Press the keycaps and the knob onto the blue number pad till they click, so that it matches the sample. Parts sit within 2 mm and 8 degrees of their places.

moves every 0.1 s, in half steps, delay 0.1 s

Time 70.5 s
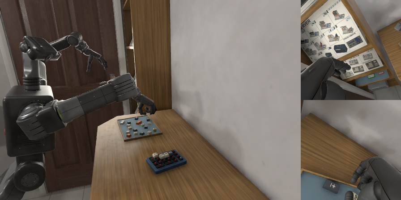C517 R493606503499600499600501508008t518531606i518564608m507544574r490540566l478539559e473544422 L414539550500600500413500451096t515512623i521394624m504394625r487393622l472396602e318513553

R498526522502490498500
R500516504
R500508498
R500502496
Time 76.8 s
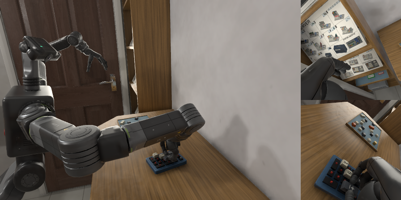C517 R514607395499600500461500592005t518533607i519561608m507545562r490543556l478542551e458561343 L414539549500600500413500451096t515512623i521394624m504394625r487393622l472396602e318513553

hold
hold
hold
R498504500
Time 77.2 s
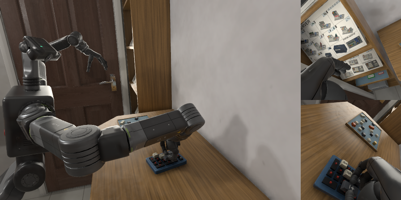C517 R514607396499600500461500592005t518533607i519561608m507545562r490543556l478542551e459561343 L414539549500600500413500451096t515512623i521394624m504394625r487393622l472396602e318513553

R498508498500502500500
R498510498
R500508500500502498500t502511495
R500504500
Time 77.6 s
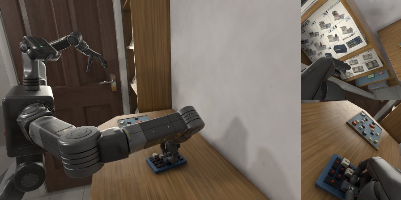C517 R514609395500600500462500593005t518533607i519561608m507545562r490543556l478542551e458562342 L414539549500600500413500451096t515512623i521394624m504394625r487393622l472396602e318513553

R498502500t502508496i501492496
Rt500503499i500497499
Rt499499500i500501500
Rt499498500i500502500
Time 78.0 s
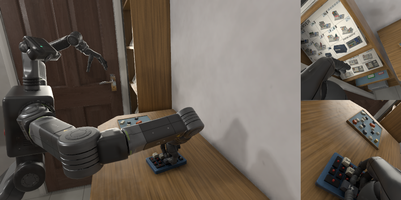C517 R514610395500600500463500593005t518533607i519561608m507545562r490543556l478542551e458562342 L414539549500600500413500451096t515512623i521394624m504394625r487393622l472396602e318513553

Rt499497500i500503500
Rt500498500i500502500
hold
R498490502
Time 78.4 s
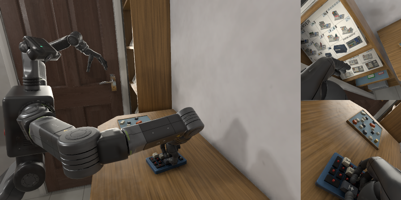C517 R514610395500600500463500593009t518530607i519563608m507545562r490543556l478542551e458562342 L414539549500600500413500451096t515512623i521394624m504394625r487393622l472396602e318513553

R500484498
R509486485494500497500m500499504r500499502l500499501
R516492474487500495500i499500500m500499506r500498506l501498505
R512498481490500497500r500499504l500499503
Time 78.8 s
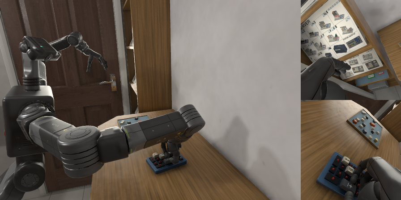C517 R516608392502600495463505593009t518530607i519563608m507544566r490542558l478541552e458561343 L414539549500600500413500451096t515512623i521394624m504394625r487393622l472396602e318513553

R503506494m500500506r500497504l501498505
R500510500m500500506r500498504l501499504
R498510502
R498512500
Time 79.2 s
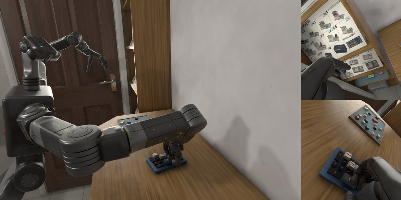C517 R517609392502600494463506593008t518530607i518562606m507544573r490539564l479539558e459562343 L414539549500600500413500451096t515512623i521394624m504394625r487393622l472396602e318513553

R500516498i499502502r500500502l500500501
Rr500501501l500500501
Ri499504504r500501501
hold
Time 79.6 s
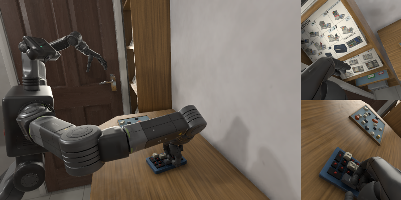C517 R517609392502600494463506593007t518530607i518561605m507544574r490540565l479539559e459562343 L413539549500600500413500451096t515512623i521394624m504394625r487393622l472396602e318513553

Ri499505505
R500510498
R500498498i498506505
R498486500i498506505
R490476517498502498500
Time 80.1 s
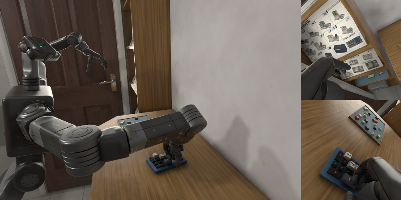C517 R517609391502600494463506593009t518530607i518564608m507544574r490540565l479539559e459562343 L414539549500600500413500451096t515512623i521394624m504394625r487393622l472396602e318514553

R478468538500506498500t500498500i499505501
R458464568500512500500t499493500i500506498e491488491
R443468596502516500500t499491501i500505497r500500501e493484493
R434480611502518500500
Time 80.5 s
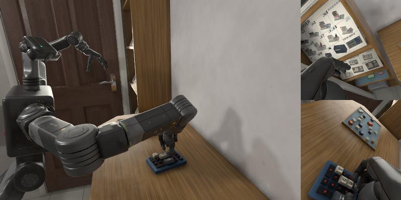C517 R509602405502600494470507595019t517524607i517572609m507544574r490540566l479539559e457559342 L414538549500600500413500451096t515512623i521394624m504394625r487393622l472396602e318513553

R432492613502520502500t500497500
R433496617504520502500t500499499
R431498617504520502500
R431500615504520500500e525484532
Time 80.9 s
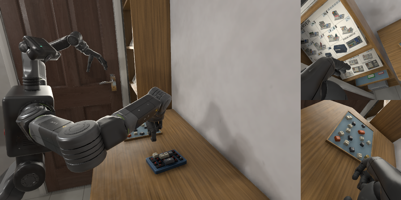C517 R495601430501600495484505599022t517521607i517573608m507544574r490540566l479539559e460558345 L414539549500600500413500451096t515512623i521394624m504394625r487393622l472396602e318513553

R431498617504520500500e530480541
R433498617504520500500e535474553
R433498617504520500500
R433498617504520500500
